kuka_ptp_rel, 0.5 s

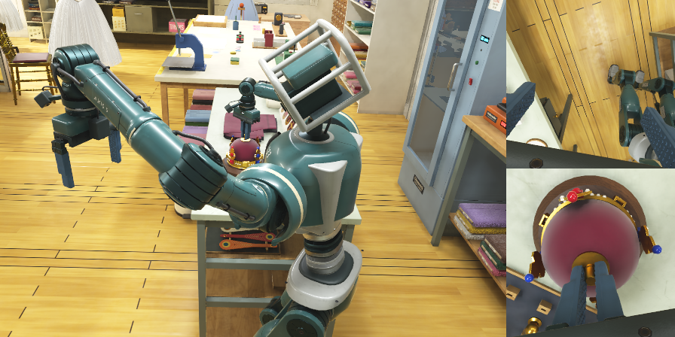R joints 83 69 -77 84 86 -96 -60, 476 -455 159, 1 -1 -100, 96 -27 1, 11. L joints 4 128 20 87 130 -112 11, 328 433 457, 0 0 -100, 0 -100 0, 110. Torso joints 423. Base. Camera -283 924 870, 40 -78 -48, -87 -48 5

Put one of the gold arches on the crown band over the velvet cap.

R: PTP_REL {A1 -0.01, A2 -0.03, A3 -0.01, A4 -0.07, A5 0.00, A6 -0.01, A7 -0.04}
R: GRIP(34.0)
